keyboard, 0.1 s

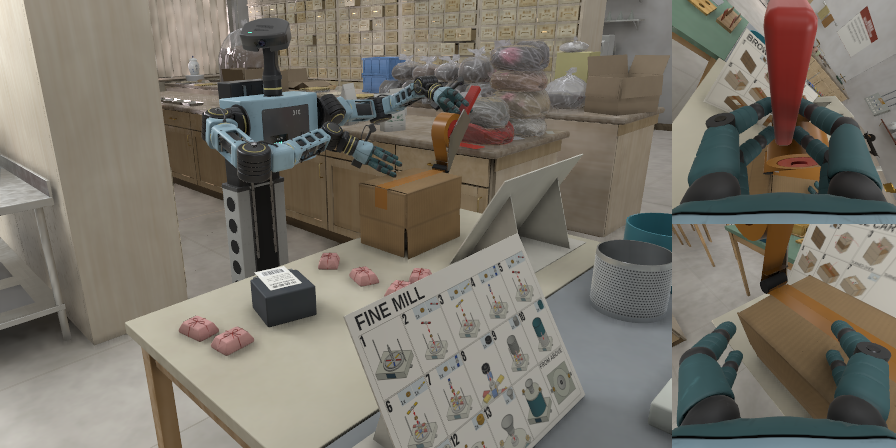R 169 378 1647, 90 44 -3, -1 -4 -100, 99, tips 19 -58 131, 19 58 132, -19 58 131, -19 -58 131. L 403 226 1741, 41 30 -86, -52 -69 -50, 15, tips 18 16 131, 19 -15 130, -19 -15 130, -19 16 130. Base. Camera 1396, -1 33 95, 100 3 0

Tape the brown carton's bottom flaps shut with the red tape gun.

L> d7 f9 w6 k1 j2 x15
